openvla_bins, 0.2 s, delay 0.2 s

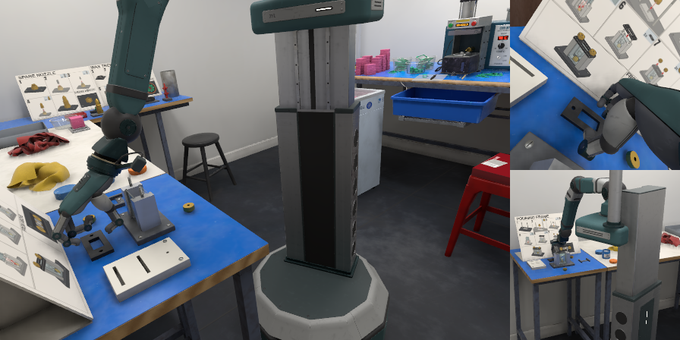R -321 140 647, 13 93 35, -80 31 -52, 29, tips 16 16 107, 16 77 108, 6 44 74. Base. Camera 1164, -10 -91 -39

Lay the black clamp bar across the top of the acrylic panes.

129 133 130 128 128 128 78 128 128 128 128 128 128 128 128 128 128 128 128
